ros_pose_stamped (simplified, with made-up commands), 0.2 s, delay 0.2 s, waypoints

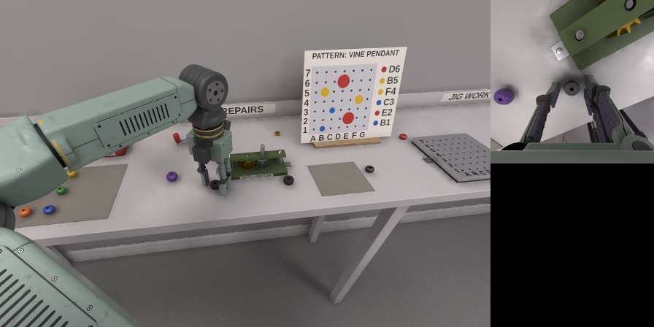R 654 73 21, 0 0 -100, -39 -92 0, 42. Camera 240 0 441, 76 0 -66, -1 -100 0
pose: {position: {x: 0.6540, y: 0.0729, z: 0.0209}, orientation: {x: 0.980, y: -0.198, z: 0.000, w: 0.002}}
gripper: {position: 0.0425}

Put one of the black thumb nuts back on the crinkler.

pose: {position: {x: 0.6542, y: 0.0730, z: 0.0212}, orientation: {x: 0.979, y: -0.203, z: 0.000, w: 0.001}}
gripper: {position: 0.0025}
